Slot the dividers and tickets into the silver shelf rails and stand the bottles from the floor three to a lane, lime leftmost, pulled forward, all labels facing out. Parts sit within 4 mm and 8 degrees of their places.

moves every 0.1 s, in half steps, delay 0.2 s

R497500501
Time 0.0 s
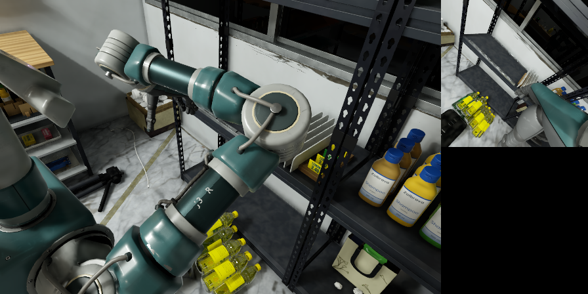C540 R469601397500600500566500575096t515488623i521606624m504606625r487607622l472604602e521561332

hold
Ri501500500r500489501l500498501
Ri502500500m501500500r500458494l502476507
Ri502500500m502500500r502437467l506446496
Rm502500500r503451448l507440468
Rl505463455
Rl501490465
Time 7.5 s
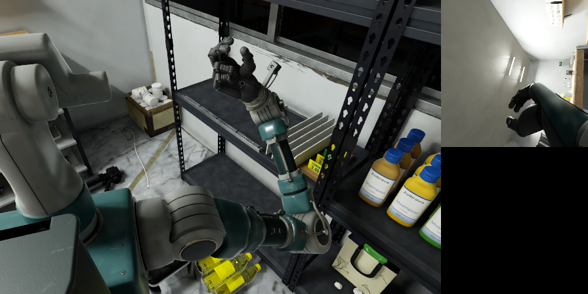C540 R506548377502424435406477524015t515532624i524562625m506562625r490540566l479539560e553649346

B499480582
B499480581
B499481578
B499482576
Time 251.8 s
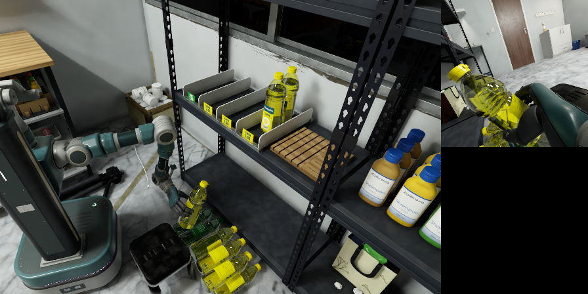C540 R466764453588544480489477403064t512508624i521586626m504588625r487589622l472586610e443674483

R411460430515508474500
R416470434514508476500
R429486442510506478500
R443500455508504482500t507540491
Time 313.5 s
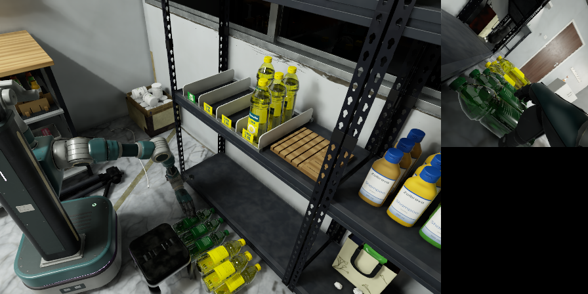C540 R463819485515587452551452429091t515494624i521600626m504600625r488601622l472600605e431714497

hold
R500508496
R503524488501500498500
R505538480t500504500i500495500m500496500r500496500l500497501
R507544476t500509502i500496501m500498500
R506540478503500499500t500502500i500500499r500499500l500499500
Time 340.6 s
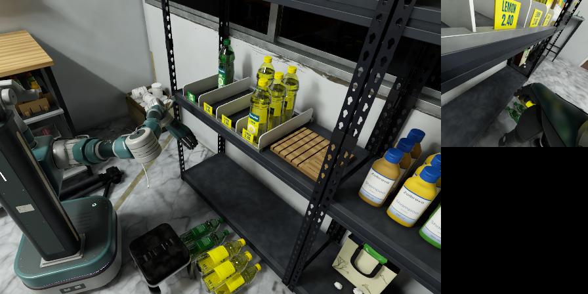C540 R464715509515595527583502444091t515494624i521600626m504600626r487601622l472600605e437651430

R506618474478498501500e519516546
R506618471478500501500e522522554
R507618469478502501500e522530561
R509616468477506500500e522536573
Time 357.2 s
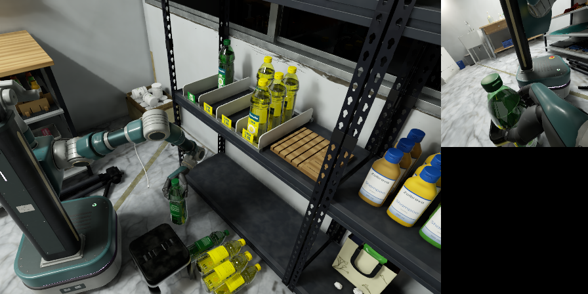C540 R458741452523558422404499472060t514509624i521584626m503584625r487579621l473581609e442653461

R525512552500438500500
R523510553500438500500
R520506553500438500500
R515500557500438500500t505536492
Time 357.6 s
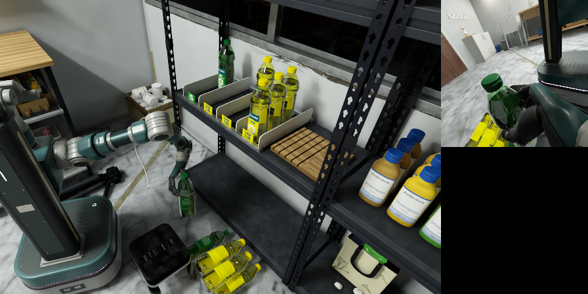C540 R465745464555558441427499431060t515509625i521584626m503584625r487579621l473581609e443657465

R513494561500438500500
R508488562501438498500t506537492i499477496r500497500
R501482566501438498500t506538492i499476496
R494472573500438500500e499494497
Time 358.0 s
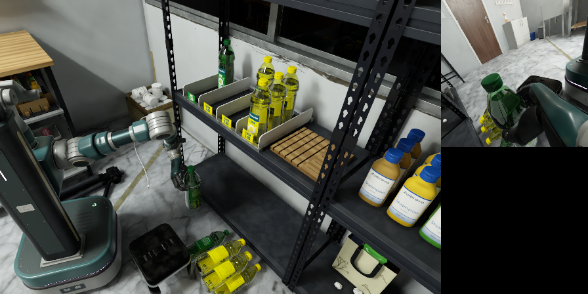C540 R470746478576559472466499406060t514509624i521584626m503584625r487579621l473581609e443657468

R488462576500438500500
R478448582502438501500
R467438585503440499500t506537492r501499500
R459430582501446498500
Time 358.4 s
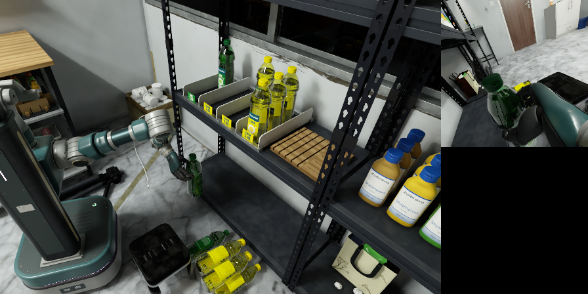C540 R469740496580559509512499401060t515509624i520584625m503584625r487579622l473581609e442653467

R452426578500452500500
R448422574500456500500i500477496r500497500
R442420571503458499500
R440418567503462499500
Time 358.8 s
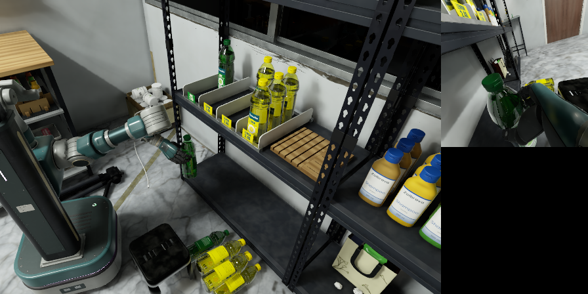C540 R461728513572559537546499411060t515509624i520584625m503584625r487579622l473581609e440649465

R440416562503466499500t505536492r500499500e482468494
R441414561501466498500e479464497
R440410560500466500500e483474493
R442408556502468501500e489482487
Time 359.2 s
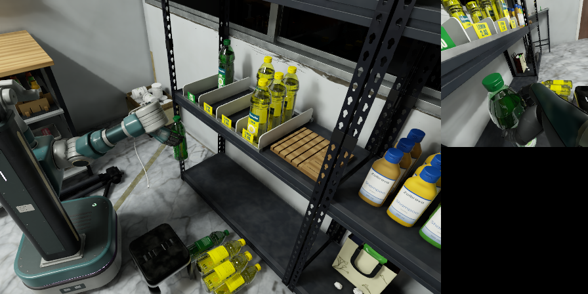C540 R448711529558559556569500428060t515509624i520584625m503584625r487579622l473581609e438643463

R445404554503468499500e489484487
R448400549503470499500e490482485
R453394544502470501500t506535493i501478497r501497500e488482481
R462386538502472501500
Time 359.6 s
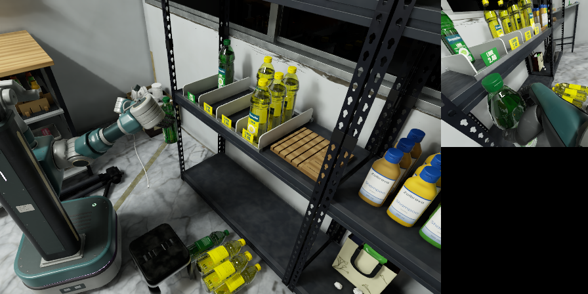C540 R434690544541560569586499449060t514509624i520584625m503584625r487579622l473581609e435637461

R469380528503474499500
R484376512503480499500
R499376495503486499500
R520380474r500499500e504508454
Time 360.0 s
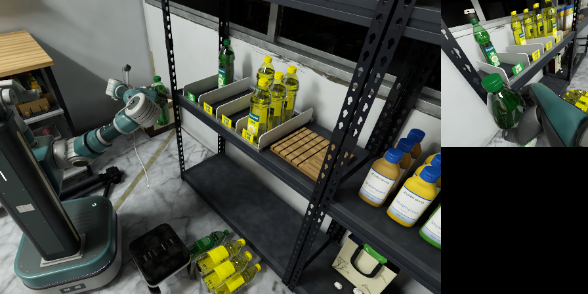C540 R426666552527560575594499467060t515509624i521584625m503584625r488579622l473581609e432632454

R536388458e506514450
R550402446502504501500e499510446
R558408441503508499500e495504446
R568412447501510498500e493502457
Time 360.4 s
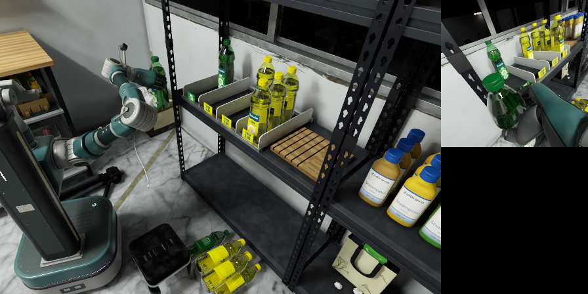C540 R432642546524560577596500470060t515509624i521584625m503584625r487579622l473581609e431633444

R576416457501510498500e492500470
R587424474501510498500m501490499r500497499e495498488
R594432494503508499500e498494508
R597452524
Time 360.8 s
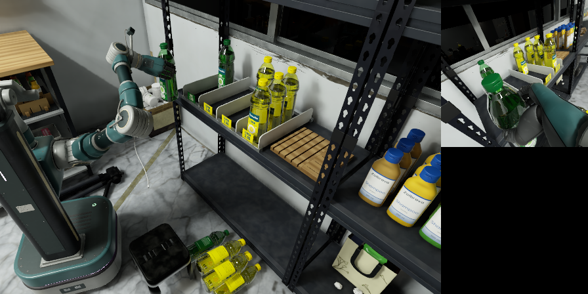C540 R445627536529560575594500465060t515509624i521584625m503584625r487579622l473581609e430633437

R598472550501504498500
R594490569
R588502575
R580518570
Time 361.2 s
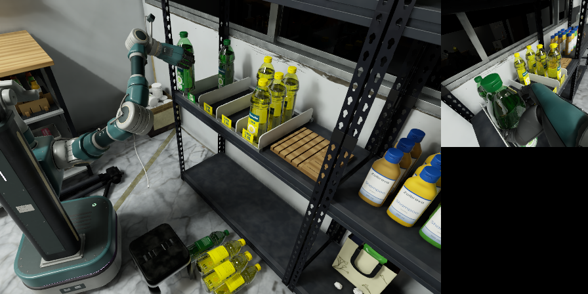C540 R469617541532560574592500461060t514509624i521584625m504584625r487579621l473581609e430631447

R570532562
R552544546
R532548533
R518538520
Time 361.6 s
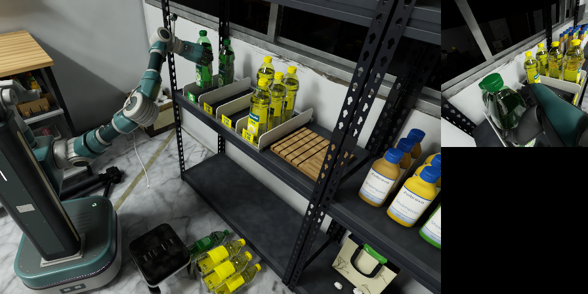C540 R487622556532560574592499461060t515509624i521584625m504584625r487579621l473581609e433634459

R512526512
R506512506
R502502501
hold
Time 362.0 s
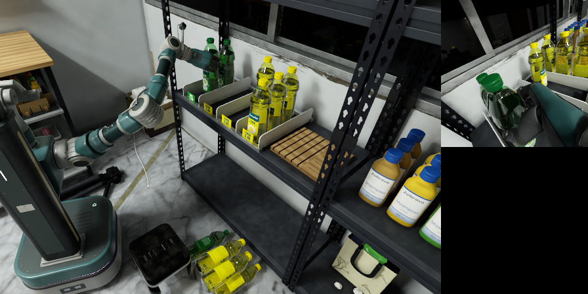C540 R492631560532559574592499461060t514509624i521584625m504584625r487579621l473581609e435638461

R498494496
hold
hold
hold
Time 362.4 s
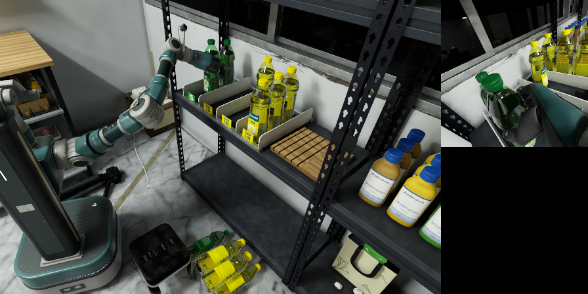C540 R492632561532559574592499461060t514509624i521584625m504584625r487579621l473581609e435638461

hold
R496494495t507534493i499478497
R494492494
hold
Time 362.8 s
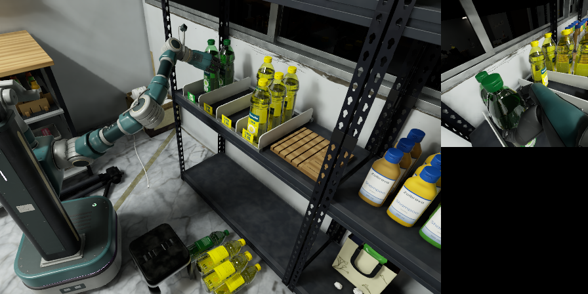C540 R492632561532559574592499461060t514509624i521584625m504584625r487579621l473581609e435638461

hold
hold
R505500496
R510504494
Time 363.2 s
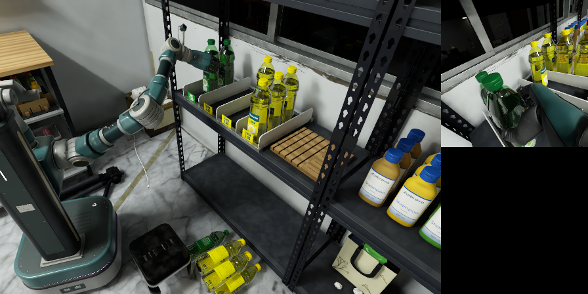C540 R492632561532559574592499461060t516509624i520584625m504584625r487578621l473581609e435638461

R509508496t504535493m500490498r500499500
R502508497499500497500e511518502
R499508497e511518502
R499506497t504527496i500483498m501492499e505510499
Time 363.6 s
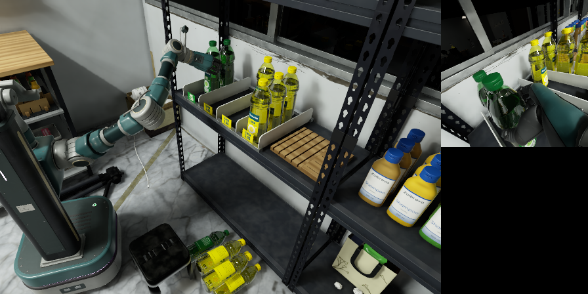C540 R494634560532559574592499461060t516509624i520584625m503584625r487578621l473581609e436639460

Rt502509500i500494500m500497500r500499500
R498496496t501499500i500501500m500501500r500501500l500501500
Rt501499500i500501500m500501500l500502500
Rt501500500i500502500m500502500r500502500l500503500
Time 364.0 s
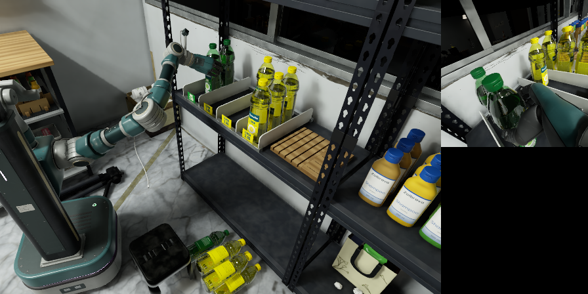C540 R494636560533559574592498461062t514507625i520585626m503585626r487579621l473581609e437641460

Rt501499500i500501500m500502500r500503500l500503500
Rt501495500i500504500m500505500r500508500l500506500
Rt500489499i501511500m501510500r500514500l500511498
Rt500492500i501511500r500512500l500510498
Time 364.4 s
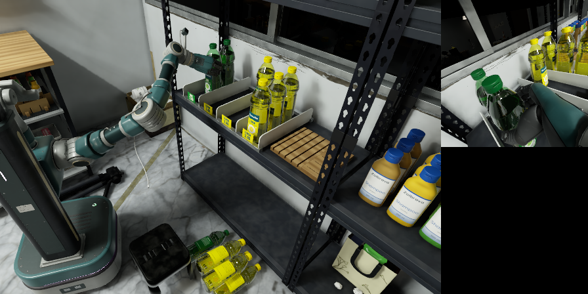C540 R494635560533559574592498461067t515505624i520588625m503587626r487581621l473584609e437641460

Rt500497500i501504500m501504500
Ri500497500r501503500
Ri500496500
Rl499502499
